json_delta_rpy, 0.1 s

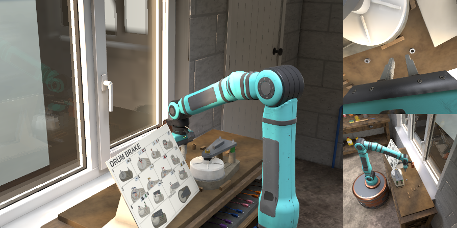R 579 -183 801, 0 0 -100, 19 98 0, 30. Base. Camera -388 1252 1564, 55 -78 -31, -82 -58 1

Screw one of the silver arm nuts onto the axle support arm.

{"arm": {"position": {"x": 3.0, "y": 9.1, "z": -5.3}, "rotation": {"roll": 0.2, "pitch": 0.3, "yaw": 5.4}}}
